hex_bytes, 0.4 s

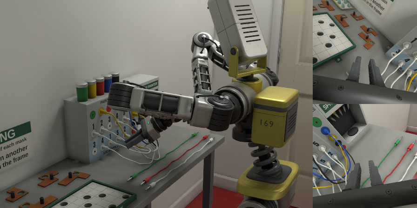R 104 599 1646, -37 56 74, 93 18 33, 19. L -105 610 1415, -82 57 -4, -13 -12 98, 19. Base. Camera 756, 0 31 95, 100 0 0

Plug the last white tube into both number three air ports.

87BC049334B0885985D2969B61571BB30848649D3C800800800
